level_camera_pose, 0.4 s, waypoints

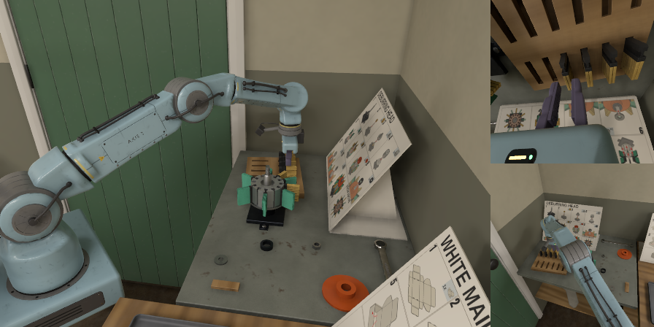R 128 527 1011, 0 100 0, 7 0 100, 18. Camera 606, -1 47 88, 100 1 0
R532632503500600500507500600018

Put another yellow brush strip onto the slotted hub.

R532639502500600500506500600018
